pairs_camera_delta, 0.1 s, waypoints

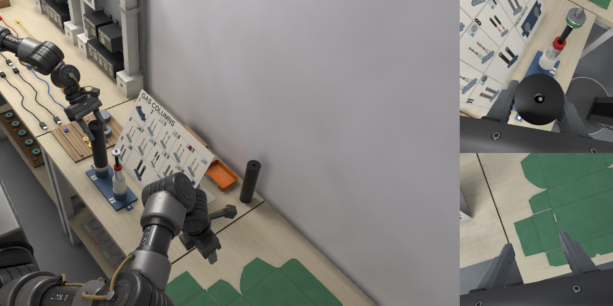R -64 240 1049, 9 57 81, 59 63 -51, 64. L -450 -71 1419, 37 84 41, -55 55 -63, 49. Camera 1255, 13 -69 -72

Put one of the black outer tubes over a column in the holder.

R: position x=+0 y=+1 z=+0 | L: position x=-2 y=+11 z=+9 rotation rx=+0.4 ry=-0.1 rz=-0.2 grip=-11
